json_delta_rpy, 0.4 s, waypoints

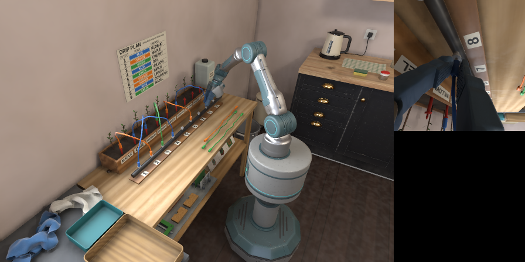R 503 -353 74, 31 34 -89, -61 79 8, 12. Base. Camera 170 1177 1001, 21 -78 -60, -97 -25 -1

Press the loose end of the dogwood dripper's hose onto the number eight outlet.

{"arm": {"position": {"x": -0.2, "y": 0.0, "z": -10.5}, "rotation": {"roll": -0.3, "pitch": -0.1, "yaw": 0.2}, "grip": 0.00}, "base": {"forward": -0.1, "left": -0.3, "turn_left": 0.0}}
